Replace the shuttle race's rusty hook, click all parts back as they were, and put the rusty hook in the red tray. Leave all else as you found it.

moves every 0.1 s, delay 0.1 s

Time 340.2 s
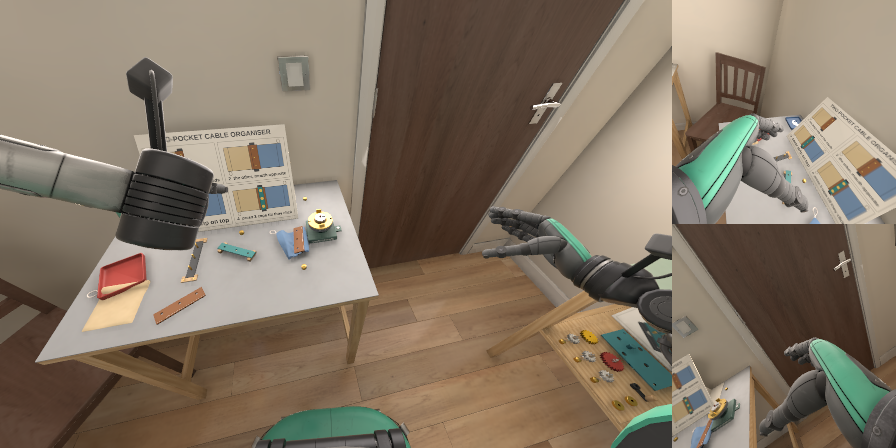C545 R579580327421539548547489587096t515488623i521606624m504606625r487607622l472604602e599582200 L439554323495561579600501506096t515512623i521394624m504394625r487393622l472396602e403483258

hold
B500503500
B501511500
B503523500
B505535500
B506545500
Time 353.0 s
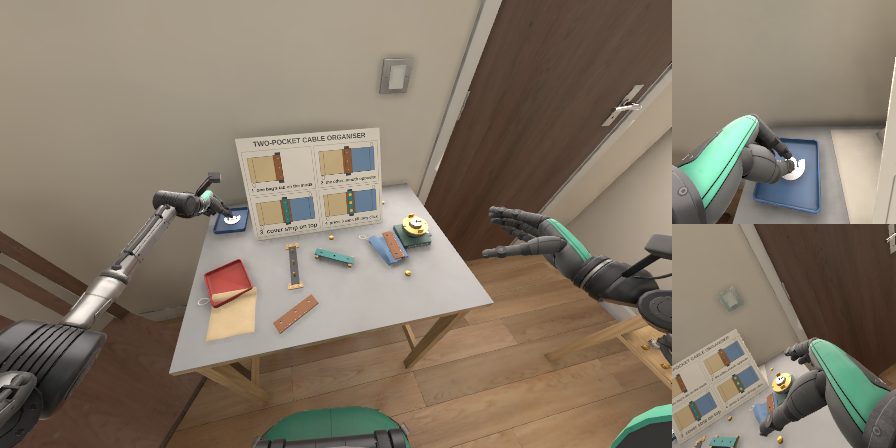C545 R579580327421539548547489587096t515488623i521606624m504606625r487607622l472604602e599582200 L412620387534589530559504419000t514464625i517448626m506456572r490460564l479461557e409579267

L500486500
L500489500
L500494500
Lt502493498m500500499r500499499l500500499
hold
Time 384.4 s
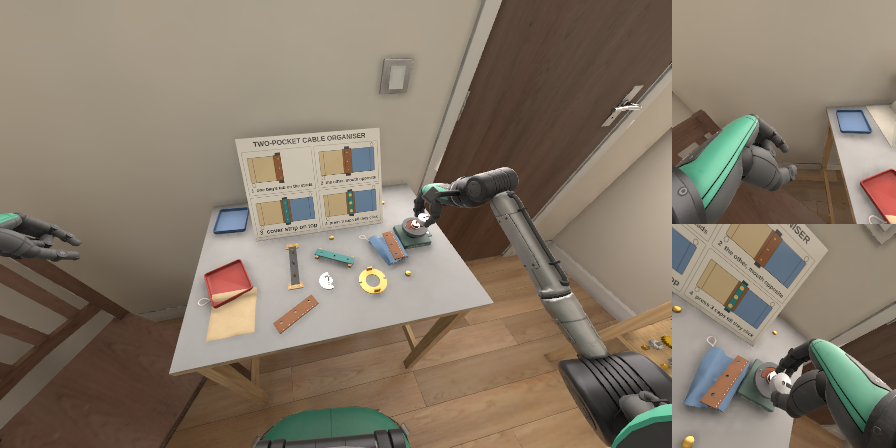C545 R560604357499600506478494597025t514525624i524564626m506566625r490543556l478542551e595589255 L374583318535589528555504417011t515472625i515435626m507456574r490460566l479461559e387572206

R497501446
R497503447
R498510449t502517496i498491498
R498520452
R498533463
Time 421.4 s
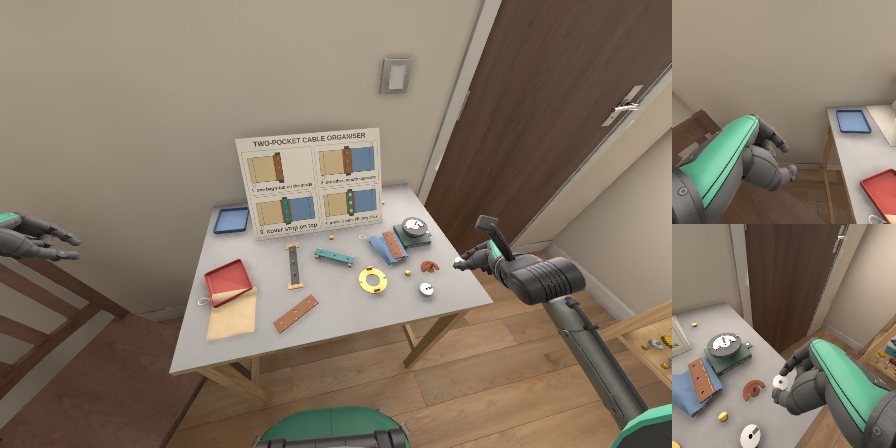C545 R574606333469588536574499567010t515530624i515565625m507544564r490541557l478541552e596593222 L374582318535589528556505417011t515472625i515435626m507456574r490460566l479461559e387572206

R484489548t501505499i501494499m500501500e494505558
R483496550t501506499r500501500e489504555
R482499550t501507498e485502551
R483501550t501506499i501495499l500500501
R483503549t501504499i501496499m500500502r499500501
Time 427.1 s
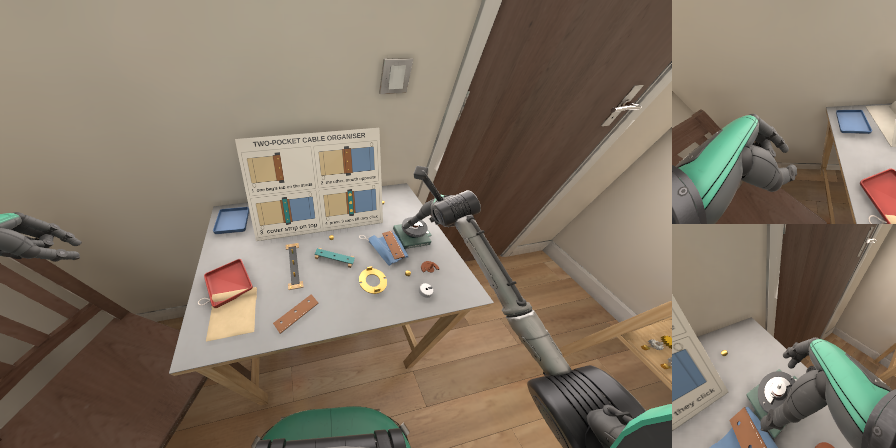C545 R561611370469588536574499567096t515489623i523604625m506599625r490541566l478539559e584594258 L374583318535589528556504417011t515472625i515435626m507456574r490460566l479461559e387572206

Ri500501500m500506500
hold
R500495499499498499500t500510501i500490501m500493500
R500486496498494497500t499516501i500488501m500488500
R500480491497489496500t499516501i500488500m500488500
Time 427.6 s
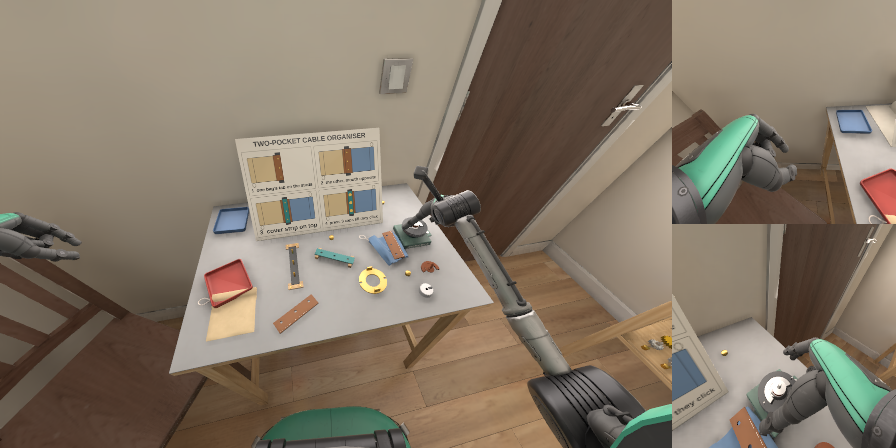C545 R561610370469589534573499568093t516493624i524600626m506602625r490541566l478539559e585593259 L374583318535589528556504417011t515472625i515435626m507456574r490460566l479461559e387572206

R500482484497485495500t500513500i500489500m500488500
R499489478496483494500t500513500i500487500m500488500
R498495473496482494500t500513500i500487500m500488500
R498498472496482494500t500506500i500489500m500488500
R498499472496482494500t500503500i500495500m500495500
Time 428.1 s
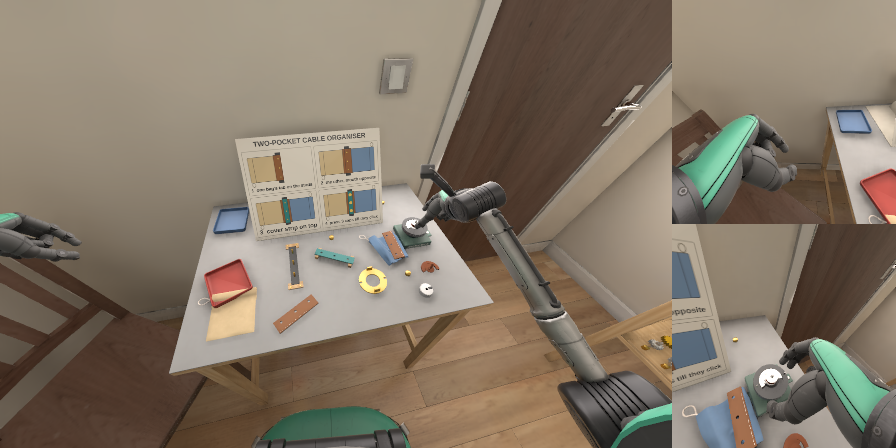C545 R560604359471593521552497585052t515515624i524580625m506583625r490541566l478539559e595590253 L374583318535589528555504417011t515472625i515435626m507456574r490460566l479461559e387572206

R498499472496482493500t500502500i500497500m500495500
R498499472496482493500t500501500m500499500
R498499470497483493500t500505500i500497500m500497500r500500499l501500499
R498500467498483493500t500499500i500500501m501500500r500499500l501500500
R498501464499482493500t500504500i500498500m500497500
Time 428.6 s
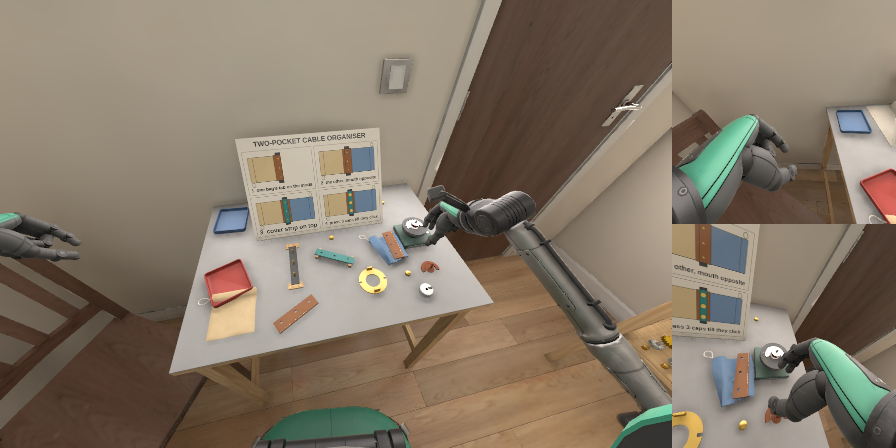C545 R560604344479597508523498597043t515518624i524575625m506576625r490541566l479539559e605585244 L374583318535589528555504417011t515472625i515435626m507456574r490460566l479461559e387572206

R497503464499482493500t500499500i500501500m500499500r500500501l500500501
R497507467499482493500i500500499e519482475
R497513470499482492500t500499500i500501500e517482477
R498521474500482492500
R498530479500482493500
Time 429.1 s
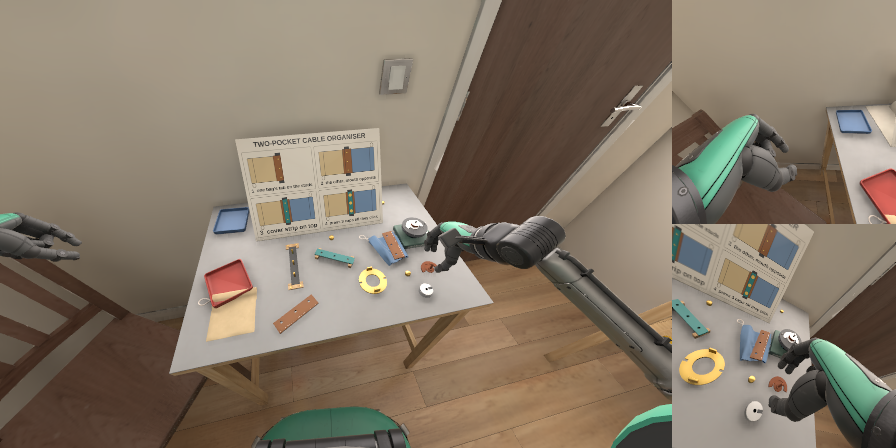C545 R559608327491600502491497600043t515518624i524575625m506575625r490540567l479539560e614577231 L374583318535589528555505417011t515472625i515435626m507456574r490460566l479461559e387572206

R499536485500484494500
R499536492500487495500
R499528497501492496500
R500514500501496498500
R500504500
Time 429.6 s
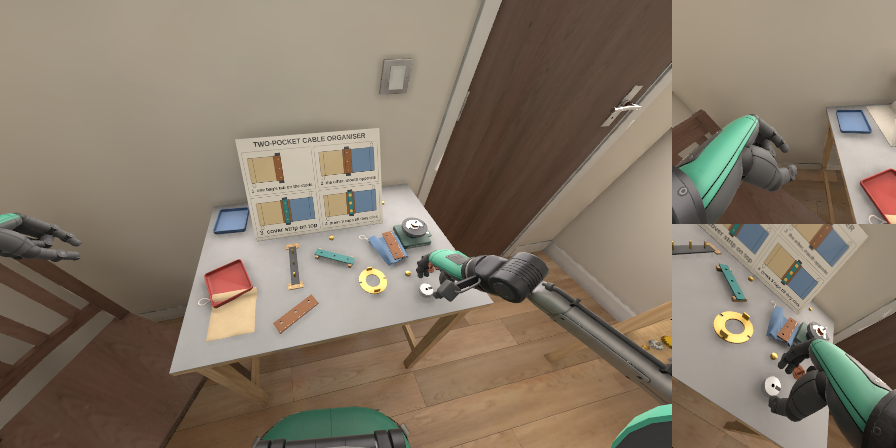C545 R559624321499600502469498595043t515518624i524576625m506575625r490540567l479539560e615575227 L374583318535589528556504417011t515472625i515435626m507456574r490460566l479461559e387572206

hold
hold
R500504500
R500509500500499500500
R500512500
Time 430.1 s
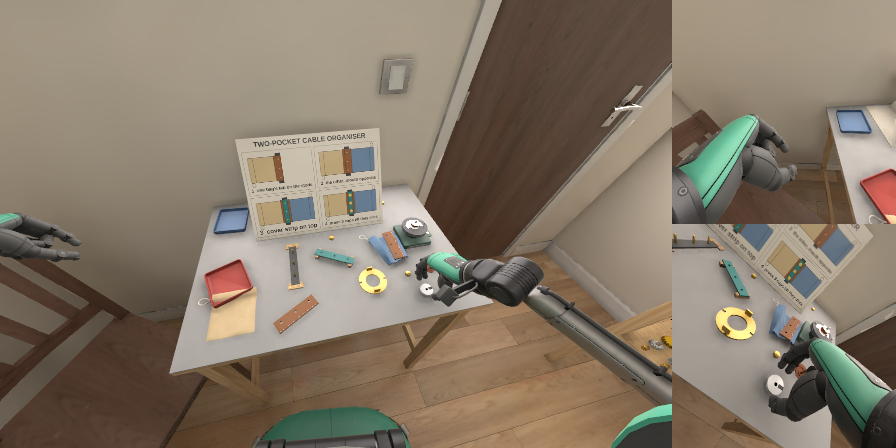C545 R559626321500600502468498595043t515518624i524576625m506575625r490540567l479539560e615576227 L374583318535589528556504417011t515472625i515435626m507456574r490460566l479461559e387572206

R500511500
R500507500
hold
R500500500
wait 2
Rt500505500i500495500m500495500
R501500501
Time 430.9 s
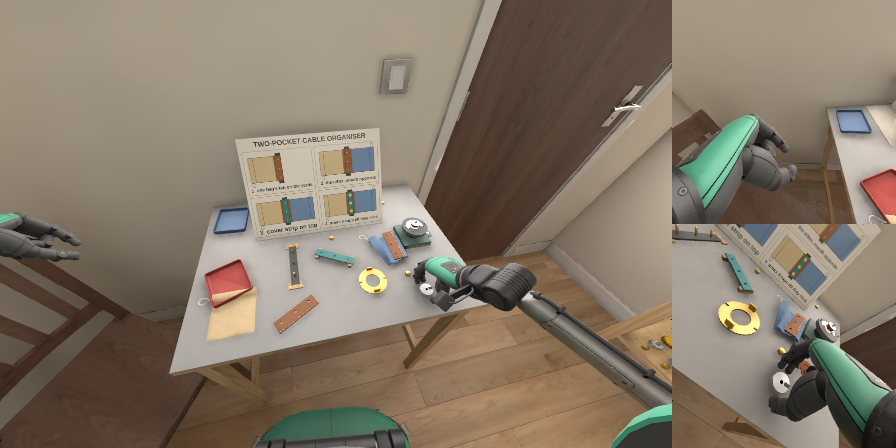C545 R559629321499600502468498595042t515518624i524575626m506575625r490540567l479539560e614577227 L374583318535589528556504417011t515472625i515435626m507456574r490460566l479461559e387572206

Rt500505500i500495500m500495500
Rt500504500i500495500m500495500
Rt500504500i500495500m500495500
Rt500504500i500494500m500495500
Rt500501500i500499500m500499500
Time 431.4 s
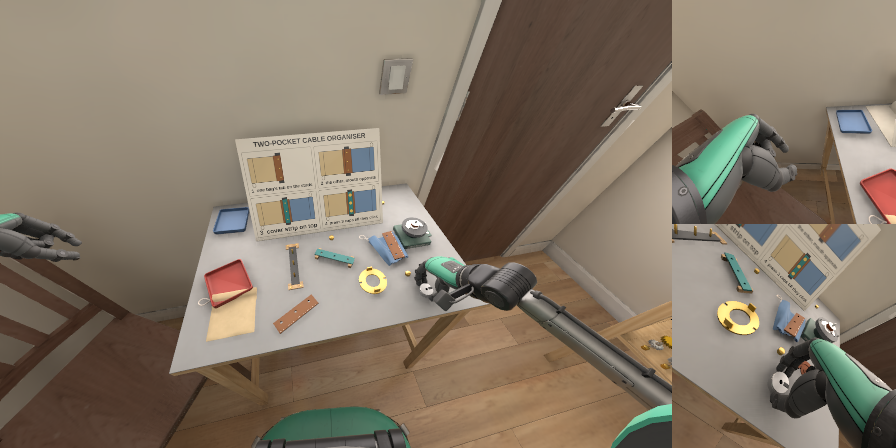C545 R559629322499600502468498595029t515524625i524568626m506567625r490540567l479539560e614577227 L374583318535589528556504417011t515472625i515435626m507456574r490460566l479461559e387572206

Rt500507498i500497499m500498499r500500498l500500499
Rt501513497i499495498m500496498r500500497l500500497
Rt501515496i499493498m500494498l501500497
R500496500m500494498r500500497
R500491500t501514497i499492498m500493498r500500497l501501497
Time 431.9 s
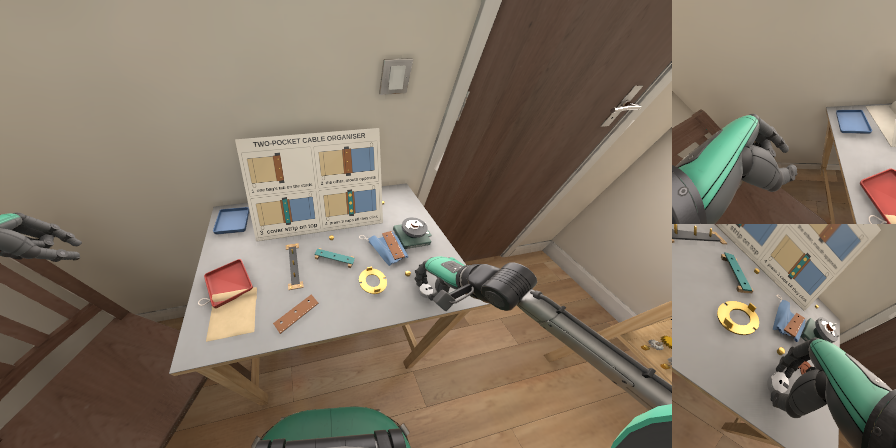C545 R559629322499600502468498595026t515526624i524567625m506566625r490540563l479539557e614576227 L374583318535589528556504417011t515472625i515435626m507456574r490460566l479461559e387572206

R500480500
R500467500r500500497
R500457504500501500500r500500497l500500498
R501453512499502500500
R501457524499502501500r500501497l500500498
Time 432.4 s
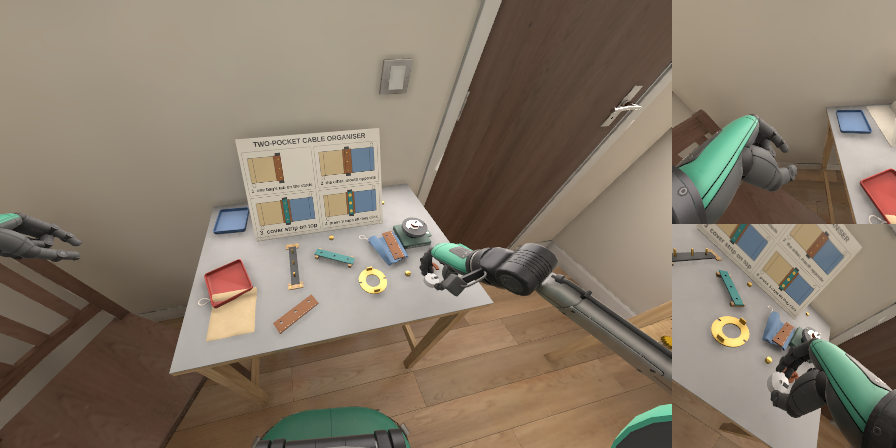C545 R559613324500600502469498595026t515526624i524567625m507566625r490540559l479540553e617572232 L374583318535589528556505417011t515472625i515435626m507456574r490460566l479461559e387572206

R501466537500502501500
R501479546500502500500
R502490551500503500500r500501499l500501499
R502496553
R502499553501503500500
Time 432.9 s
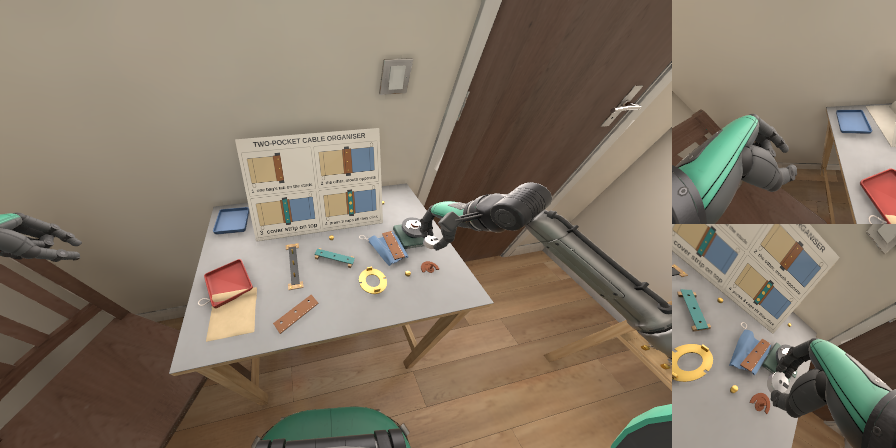C545 R560603346499600501473499596026t515526624i524567625m507566625r490542557l478541552e611575253 L374583318535589528556504417011t515472625i515435626m507456574r490460566l479461559e387572206

R502501553501503500500t502514496r499501499l500501499
R502504553501503500500
R501510544501503500500
R501520529
R501522514501502500500
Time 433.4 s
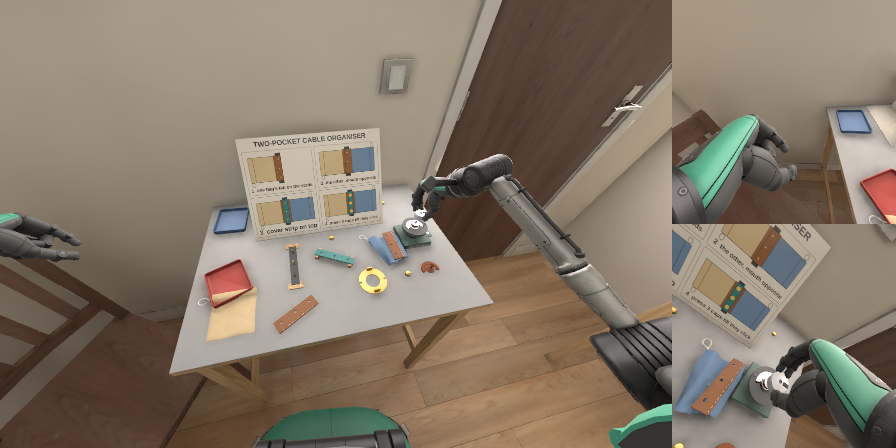C545 R561606369499600501477499597026t516526624i524567625m507566625r490542556l478542551e599577269 L374583318535589528556504417011t515472625i515435626m507456574r490460566l479461559e387572206

R501513505
hold
hold
hold
hold
hold
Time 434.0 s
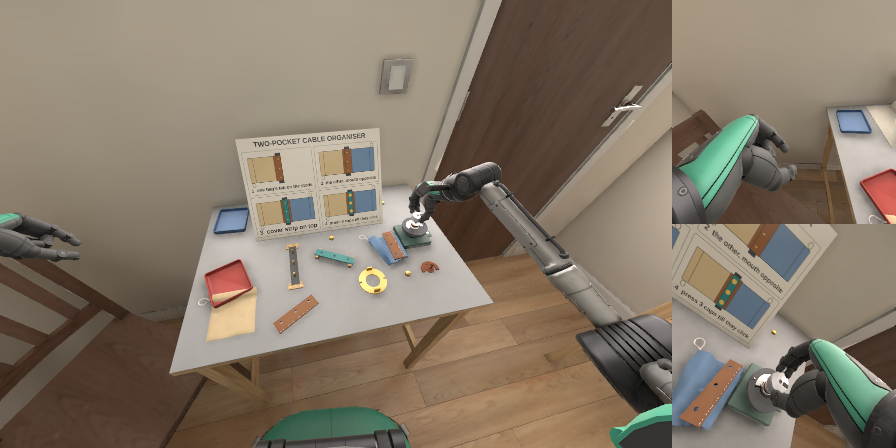C545 R561610370499600502478498598026t516526624i524567625m507566625r490542556l478542551e598578269 L374583318535589528556504417011t515472625i515435626m507456574r490460566l479461559e387572206

R501504500501500500500
R501508500
R501510499501500500500
R500510499
R500510499
R500508500
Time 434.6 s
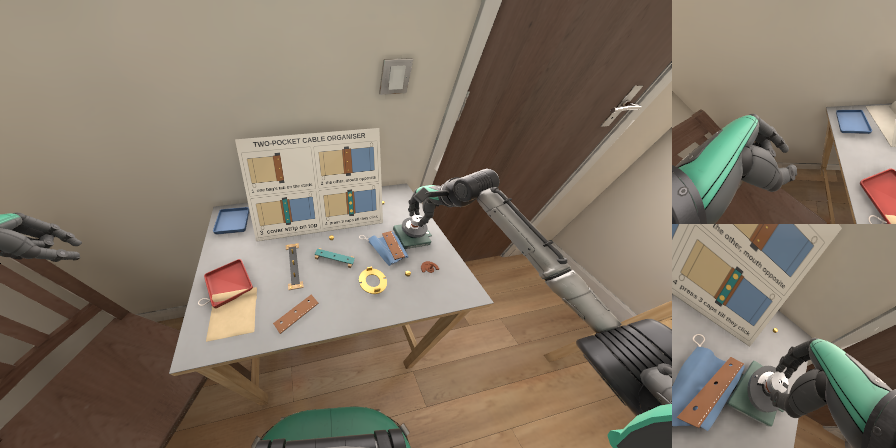C545 R561614370499600503478497598026t516526624i524567625m507566625r490542556l478542551e598580268 L374583318535589528556504417011t515472625i515435626m507456574r490460566l479461559e387572206

R500505500
hold
R500500500t500513497r500501500
hold
hold
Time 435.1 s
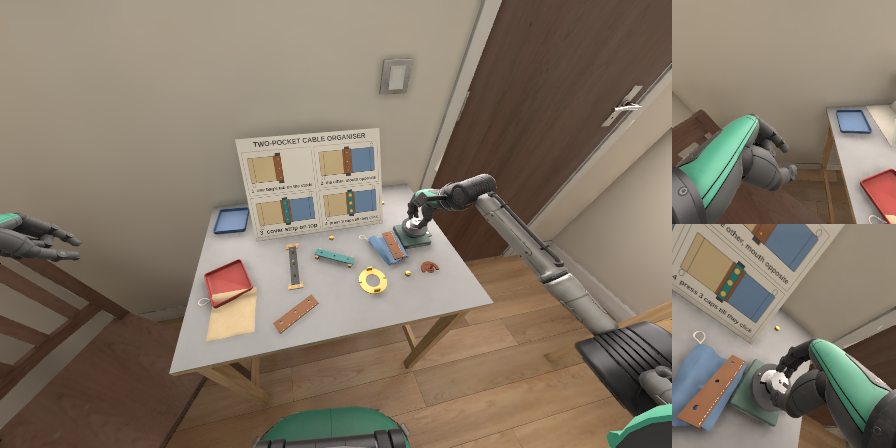C545 R561616370499600503478497598026t516526624i524567625m507566625r490543556l478542551e598580268 L374583318535589528556504417011t515472625i515435626m507456574r490460566l479461559e387572206

R500501500t502524492i498487496m499489495r500500501l501499501
R500503500t504536485i497480493m499482492
R500506500t505539482i497479492m499481491
R500508500t504539482i497479492r500500499
R500511500500500500500l500501499
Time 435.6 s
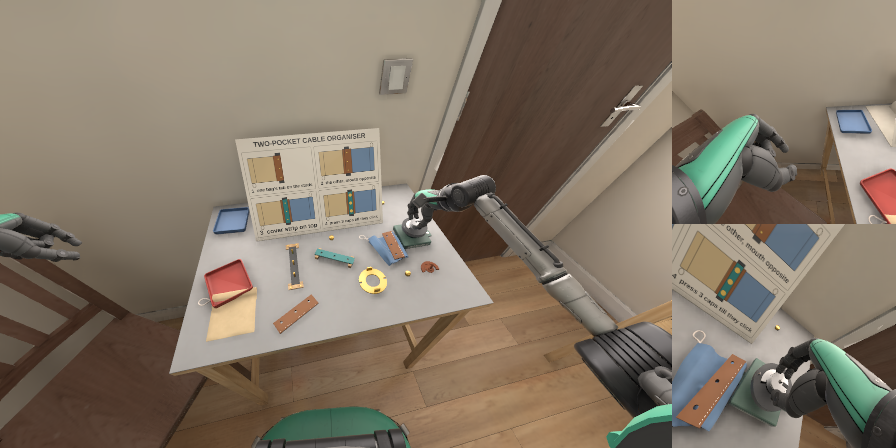C545 R561616371499600503478497598023t515527624i524565625m506565624r490543557l479541552e598580268 L374583318535589529556505417011t515472625i515435626m507456574r490460566l479461559e387572206

R500514500i497480493
R500517500
R500518500
R500518500
R500517500
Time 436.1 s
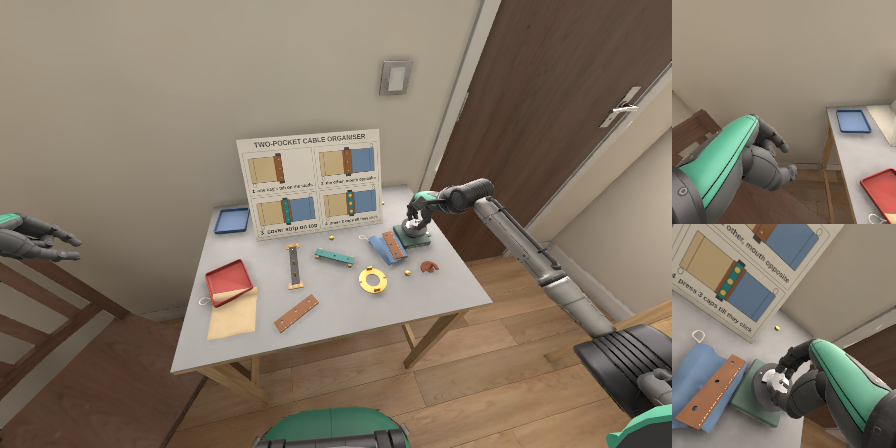C545 R561617372499600505479495598023t515526624i525564625m506564624r490543556l478542551e598581268 L374583319535589529556505417011t515472625i515435626m507456574r490460566l479461559e387573207

R500513500
R500509499
R500508500
hold
hold
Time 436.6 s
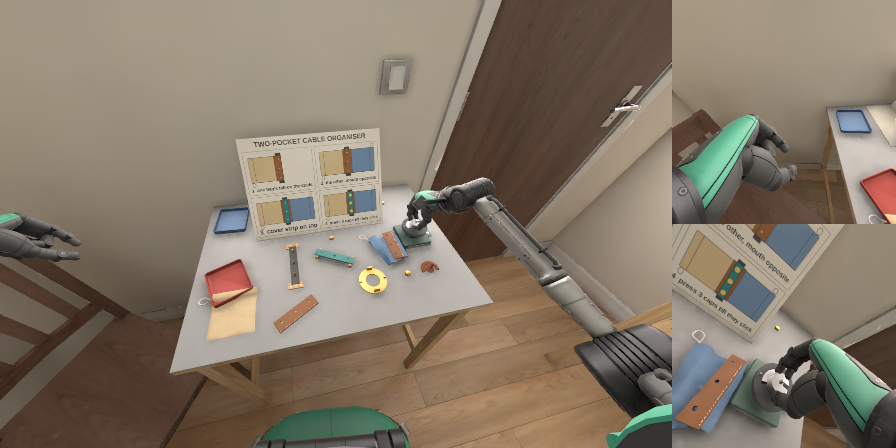C545 R561617371499600504479495598023t514526624i525564625m506564624r490543556l478542551e598581268 L374583318535589529556505417011t515472625i515435626m507456574r490460566l479461559e387573207

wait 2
R500506499500500500500t502522493i498490497m500491496
R500504499t500501500i500500501m500499500
R500503499500500500500t500499500i500501500m500501500
Rt500498500i500501500m500502500
Rt500499500i500502500m500502500
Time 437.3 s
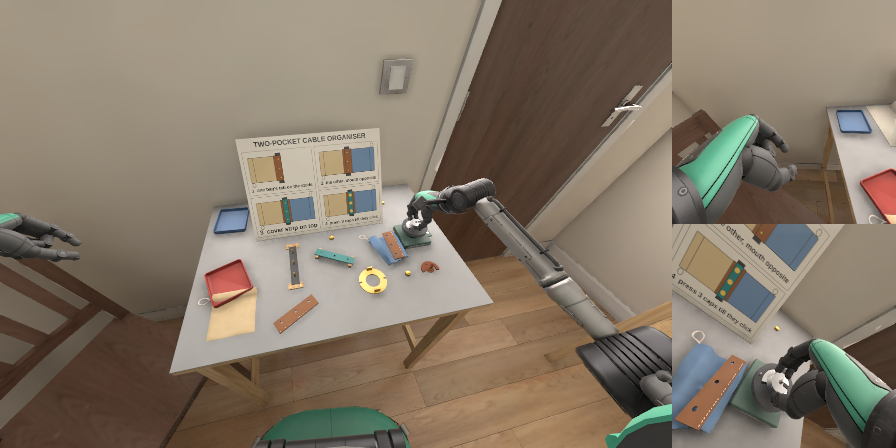C545 R561617370499600505479494598027t514524624i525566625m506565624r490543556l478542551e598581266 L374583318535589528556504417011t515472625i515435626m507456574r490460566l479461559e387572206

Rt500498500i500502500m500502500
Rt501494500i499507500m500507501r500500503l500498503
Rt501495500i499507500m500509501r500499504l500499503
Ri499504500m500505501r500498507l501498506
Rl500500504
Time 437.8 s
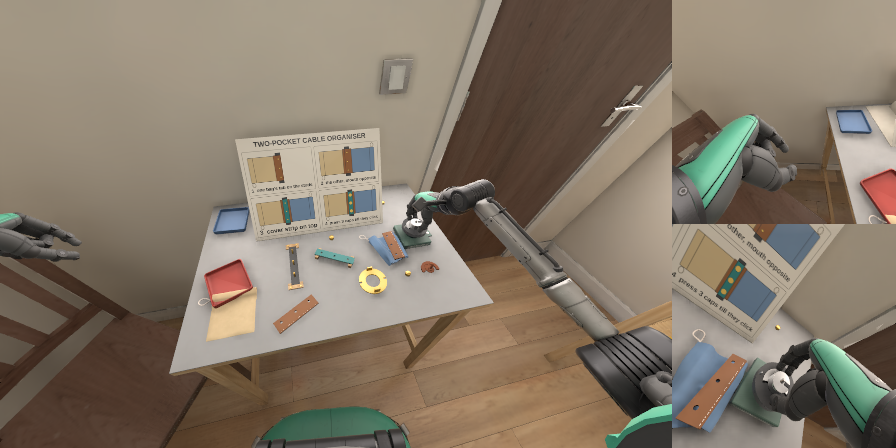C545 R561618370499600505479495598040t515519624i524573625m506574625r490542559l478541553e598581266 L374583318535589528556505417011t515472625i515435626m507456574r490460566l479461559e387572206

Rr500501503l500500503
Rt501500500m500499500r500500502l500500502
Rr500500502
R500501499
Rt500501501l501500501
Rr500499501
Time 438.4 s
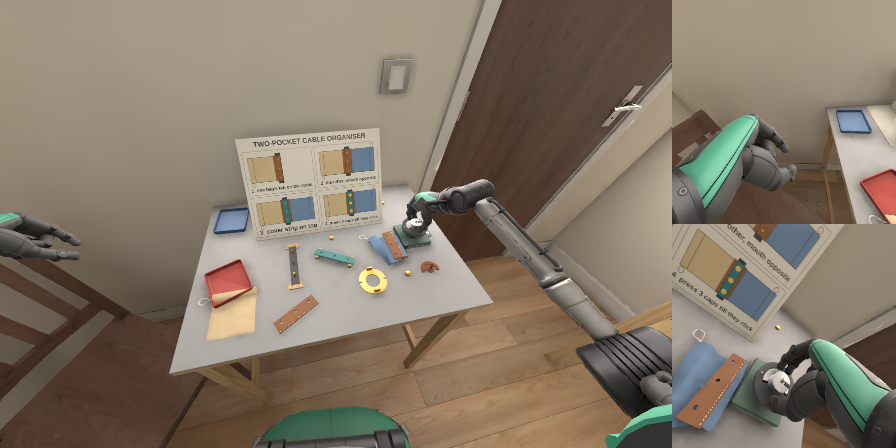C545 R561618370499600505479495598039t515519624i524573625m506573625r490541565l478540558e598581266 L374583318535589528556505417011t515472625i515435626m507456574r490460566l479461559e387572206

Rl500499501
Rl500499501
R500502500
Rt500506500i500495500m500495500
hold
Rt500507499m500495500
Rt500507499i500495500m500495500
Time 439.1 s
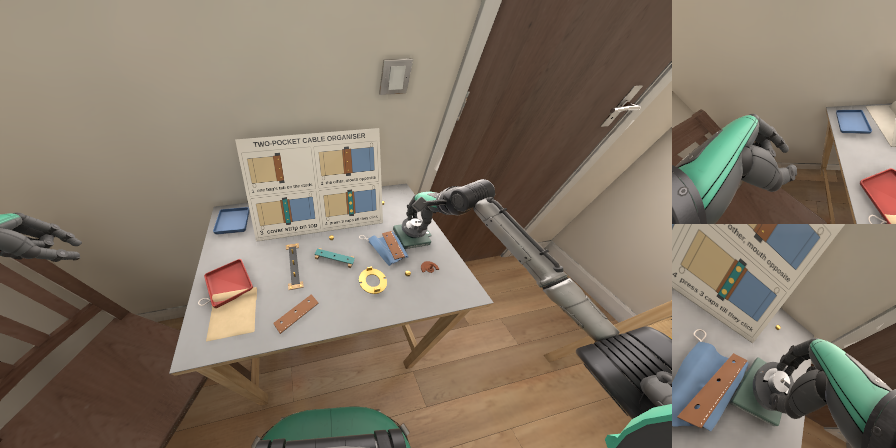C545 R561618370499600505479495598031t515524625i524569625m506569625r490540566l478539560e598581266 L374583318535589528556505417011t515472625i515435626m507456574r490460566l479461559e387572206

Ri499500500m500499500
Ri499498499m500498499
R500501500t501513496i499495498m500494497r500501498l501501498
Rt502521493i499490497m500490496r500500497
Rt502522493i499489497m500489496l501500497
R500499500r500500497l500500498
R500498501r500500497l500500498
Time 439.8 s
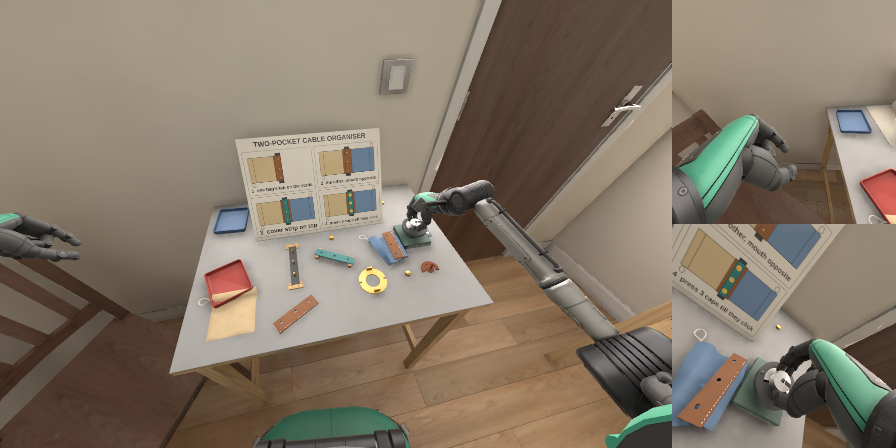C545 R561618370499600505479495598025t515527624i524567625m506567625r490540563l479539557e598581266 L374583318535589528556505417011t515472625i515435626m507456574r490460566l479461559e387572206

R500497501i498490498r500500497l500500498
R500496500r500500497l501501498
hold
Rt503522493r500501497l500501498
hold
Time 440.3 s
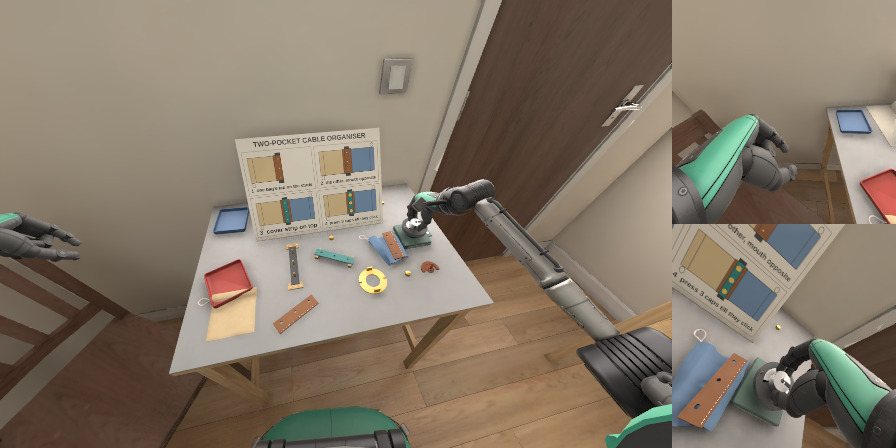C545 R561618370499600505479495598026t515527624i524567625m507567625r490540559l479541554e598581266 L374583318535589528556504417011t515472625i515435626m507456574r490460566l479461559e387572206

hold
Rt501511497i499495498m500495498
Rt499500500i500499500m500499500r500500501l500500501
Rt500499500i500501500m500501500
Rt500499500i500502500m500502500
Rt500499500i500503500m500503500
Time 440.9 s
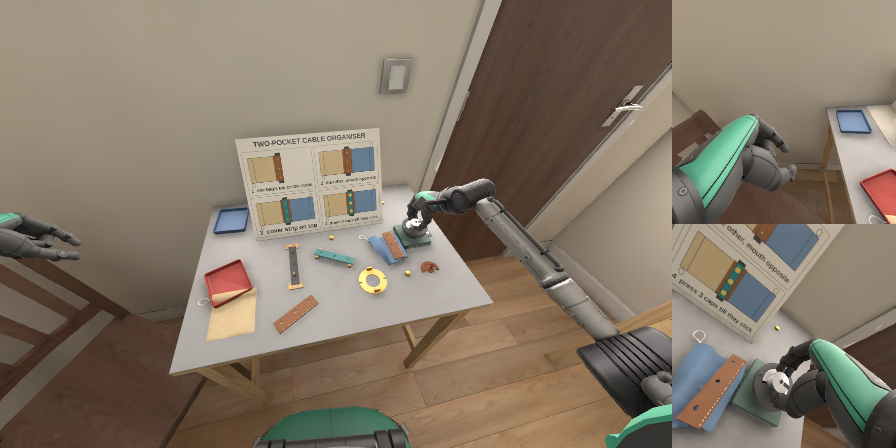C545 R561617370499600505479495598029t514524624i524569625m507568625r490541559l478541554e598581266 L374583318535589528555505417011t515472625i515435626m507456574r490460566l479461559e387572206

Rt500498500i500503500m500503500
Rt501494500i500505500m500505500r500500502l501499502
Rt501495500r500500504l501498503
Rm500503500
Rr500500503l500499503
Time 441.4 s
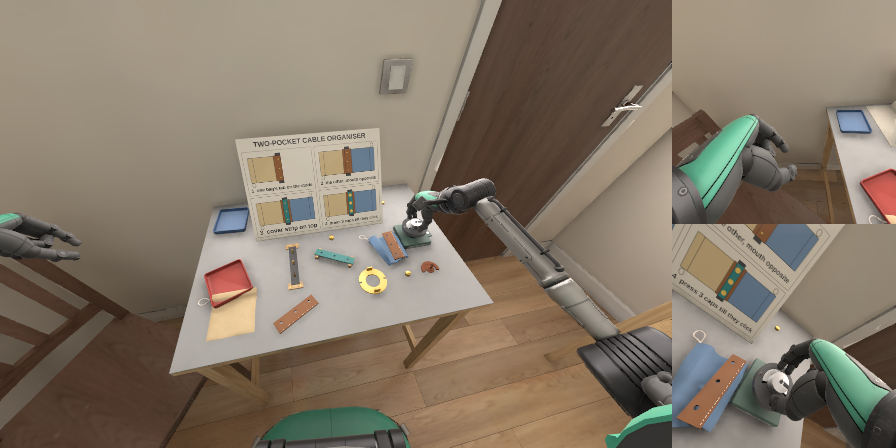C545 R561617370499600505479495598040t515519624i524574625m507574625r490541562l479539556e598581266 L374583318535589528556504417011t515472625i515435626m507456574r490460566l479461559e387572206

R500494500
R500484500r500500502l500500502
R500481500r500500502
R500489500l500500501
Rr500500502l500500501
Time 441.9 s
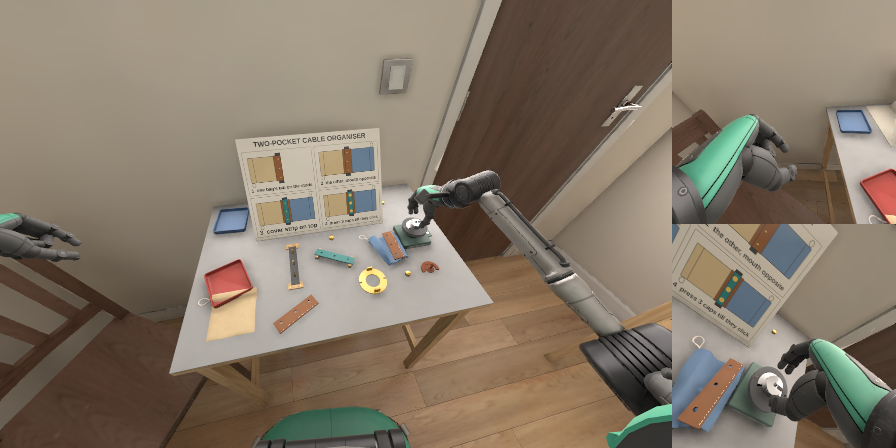C545 R561612370499600505479495598041t515519624i524574625m507574625r490540565l479539559e599579267 L374583318535589528556504417011t515472625i515435626m507456574r490460566l479461559e387572206

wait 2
Rt500499500i500502500
Rt500493501i498509502m499492497
Rt500482501i495520501m498478480
Rt500474499i495526499m499471460
Rt500476498i494521497m501479455
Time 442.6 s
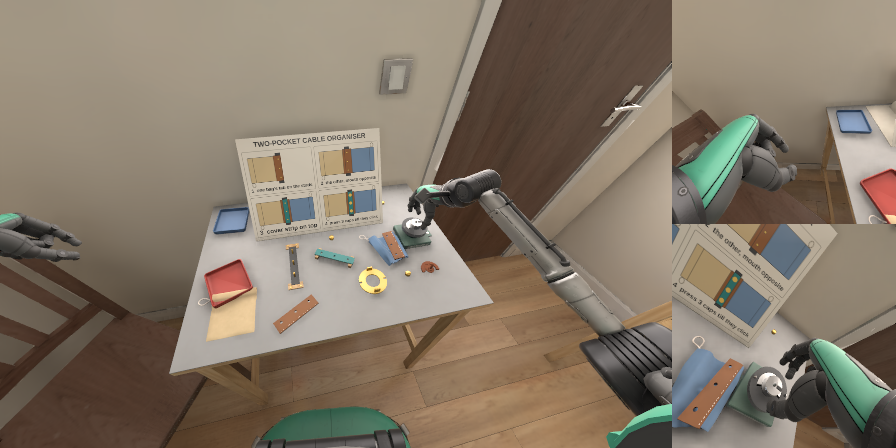C545 R561612370499600505479495598056t515503625i520594627m505552605r490540566l479539560e599579267 L374583318535589528556504417011t515472625i515435626m507456574r490460566l479461559e387572206

Ri495512497m501492472
Rm501499489
Rm500500496
hold
R498493497t500508501i500495501
R494481493
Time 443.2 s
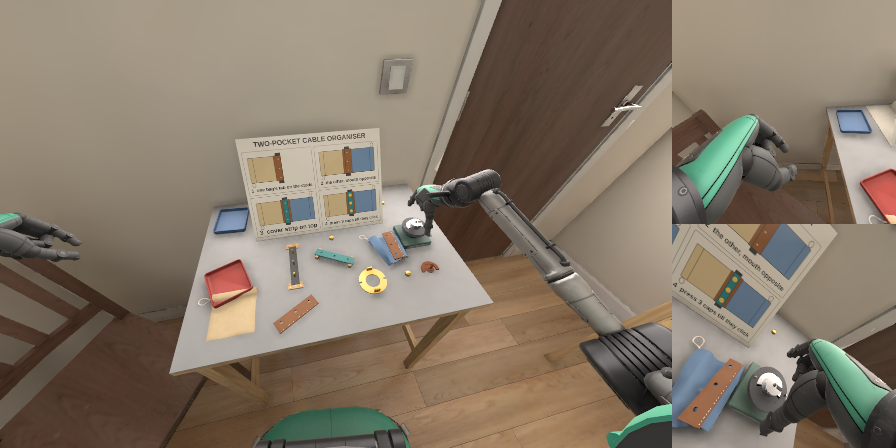C545 R561612370499600505479495598072t515488623i515606624m506544574r490540566l479539560e599579267 L374583318535589528556504417011t515472625i515435626m507456574r490460566l479461559e387572206

R485477483t500506501i500496501
R474484471499500500500t500503501i500495501
R465494461t500500501i500497501
R462498458t500500499
R461499457498500500500t500500499
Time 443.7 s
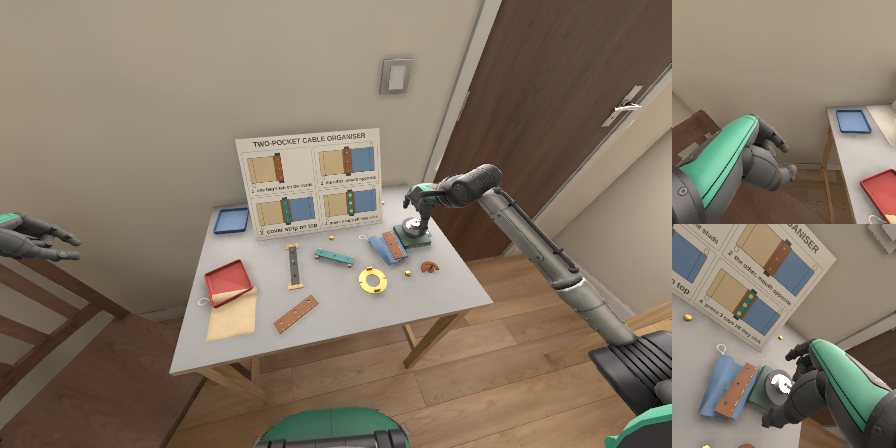C545 R550604357499600505479495598060t515496625i515598626m506544574r490540566l479539560e601581262 L374583318535589528555504417011t515472625i515435626m507456574r490460566l479461559e387572206

R461500457
R462504458
R463510459499499500500
R468522464
R475536472498500499500
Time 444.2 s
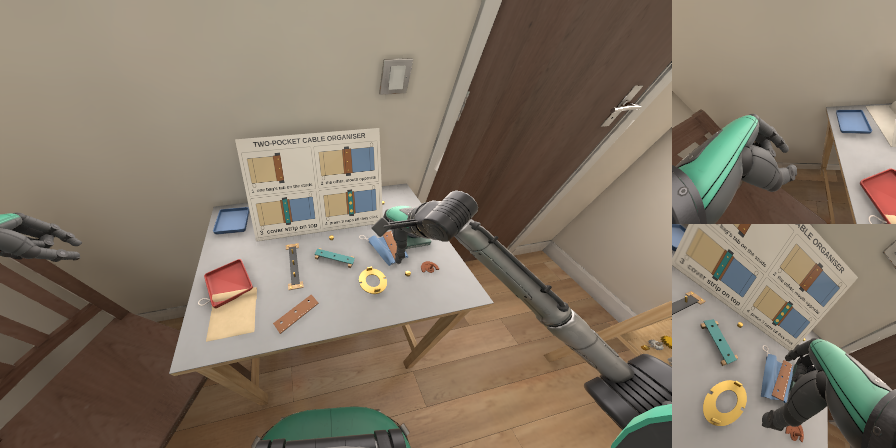C545 R531607336499600503478497598060t515496624i515598626m506544574r490540566l479539560e597587256 L374583318535589528556504417011t515472625i515435626m507456574r490460566l479461559e387572206

R484543482
R492540492
R498529497
R500514499
hold
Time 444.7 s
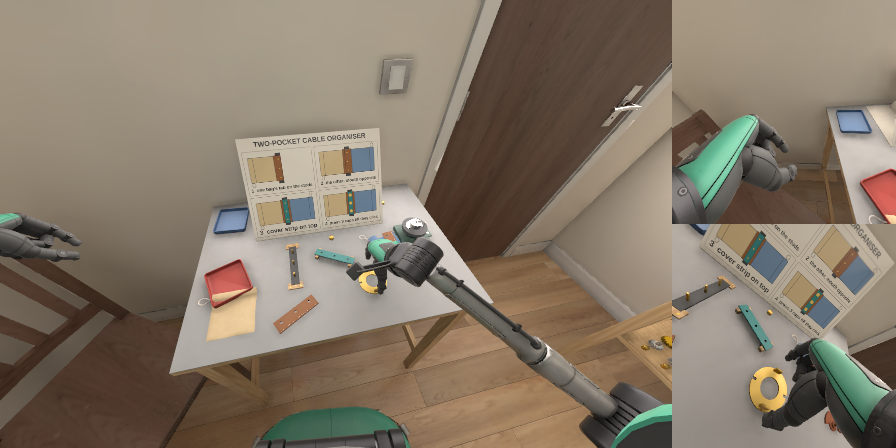C545 R525624329500600502479498598060t515496624i515598626m506544574r490540566l479539560e595591250 L374583318535589528556504417011t515472625i515435626m507456574r490460566l479461559e387572206

hold
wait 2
R501505500500499500500
R501510500
R501513500
R501512500
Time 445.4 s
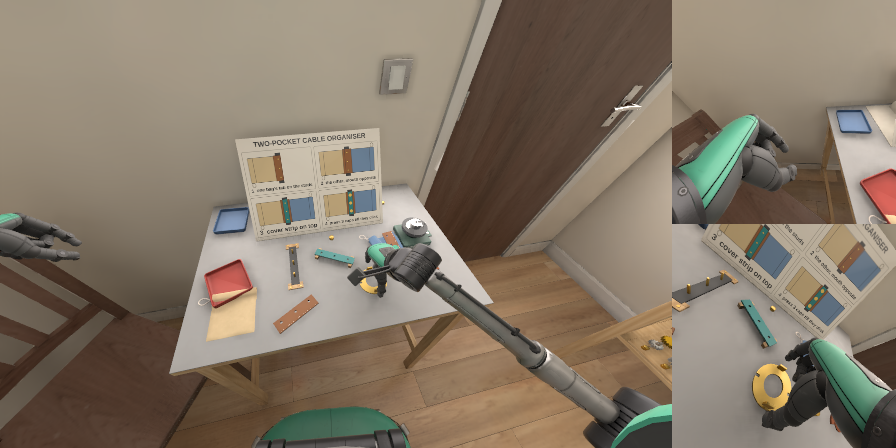C545 R526628329500600502478498598060t515496624i515598626m506544574r490540566l479539560e595591249 L374583318535589528556504417011t515472625i515435626m507456574r490460566l479461559e387572206

R500507500
hold
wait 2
Rt500507501i500496500
hold
Rt500507500
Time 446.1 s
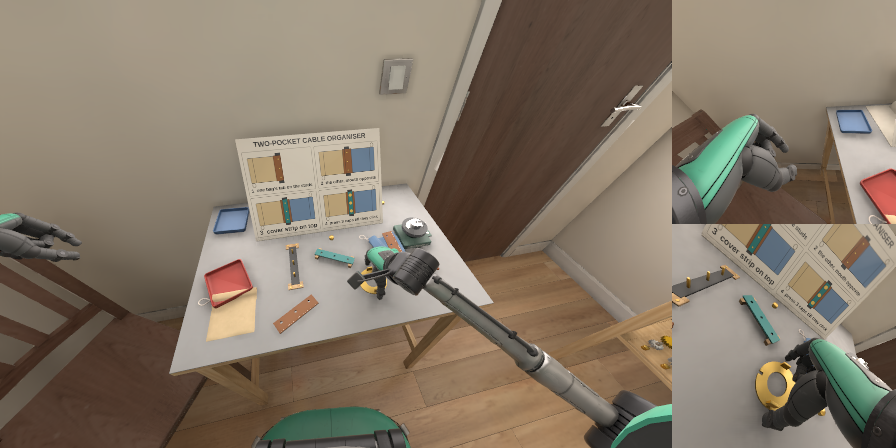C545 R526630329500600502478498598056t515499624i515595626m506544574r490540566l479539560e595591249 L374583318535589528556504417011t515472625i515435626m507456574r490460566l479461559e387572206

Rt500504500i500497500
Rt500503500i500497500
Rt500505500i500497500
Ri500497500
Rt500499500i500497500
Ri500497500
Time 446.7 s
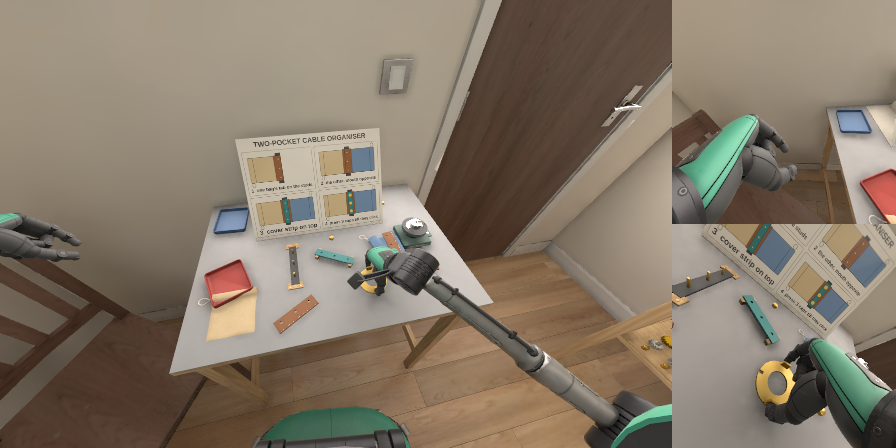C545 R526630329500600502478498598046t515507624i515590626m506544574r490540566l479539560e595591249 L374583318535589528556504417011t515472625i515435626m507456574r490460566l479461559e387572206

Rt500504500i500498500r500500499
Rt500512500i500492501m500500498r500500497l500501498
Rt501519499i501485500m500500497l501500497
R500497500i501483500m500500497r500500497l501501497
R500491500m500500497r499500497l501501497
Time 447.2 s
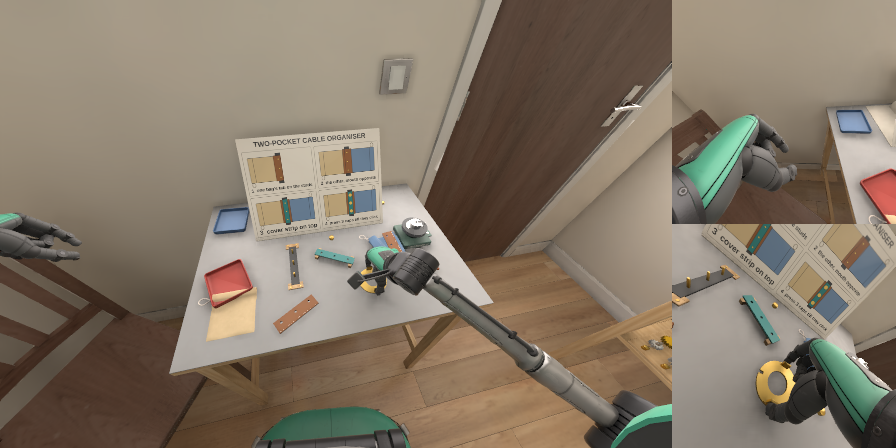C545 R526630329500600502478498598043t515509625i515588626m506544571r491540563l479539557e595591249 L374583318535589528556504417011t515472625i515435626m507456574r490460566l479461559e387572206

R500479500i501483499m500500497
R501465500m500500497r500500497l500500498e505494511
R504454504t500517498m500500497l500500498e505491517
R509450510m500500497r500501497l500500498
R517456520
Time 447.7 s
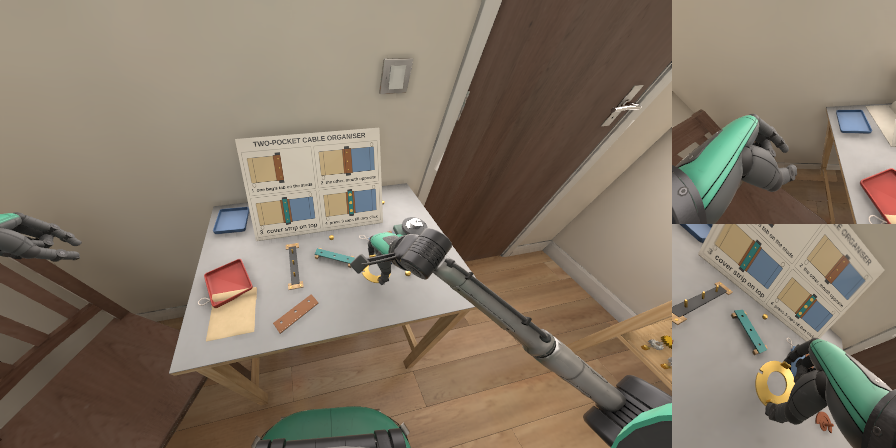C545 R527612331500600502478498598043t515508624i515588626m506544567r490541559l479540554e597588255 L374583318535589528556504417011t515472625i515435626m507456574r490460566l479461559e387572206

R526467530t501517499m501500497r500501497l500501498
R533480537
R536490541
R537497542m500501498r499501499l500501499
R537499542
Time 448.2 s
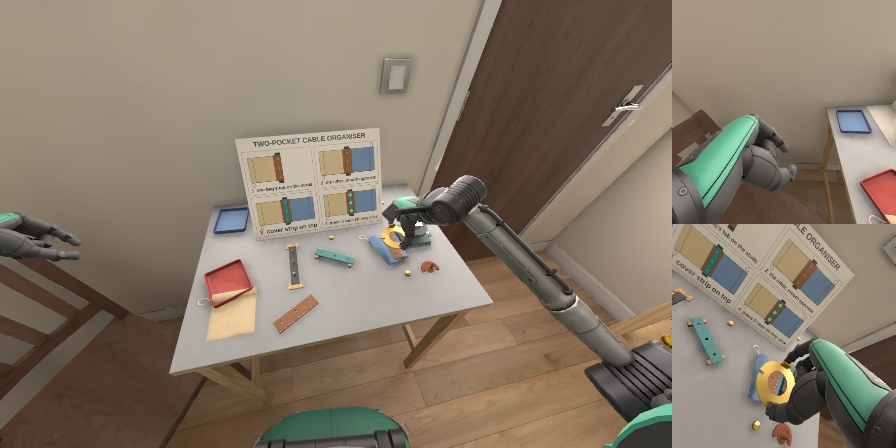C545 R543603349500600501478499597043t515508624i515588626m507544563r490542556l478541551e600582263 L374583318535589528556505417011t515472625i515435626m507456574r490460566l479461559e387572206

R537500542
R536501542
R532508537
R524520527
R514526516
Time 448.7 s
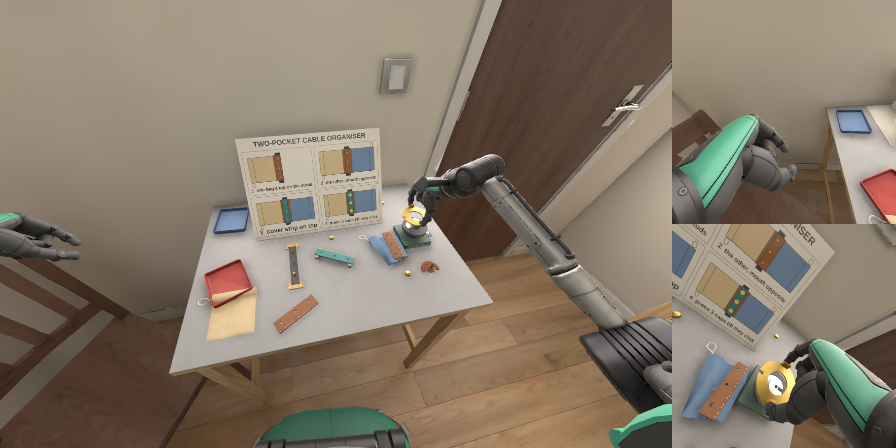C545 R559606368500600501478499597043t515508624i515588626m507545562r490542556l478542551e598578269 L374583318535589528556504417011t515472625i515435626m507456574r490460566l479461559e387572206

R506520507
R501511501
hold
hold
hold
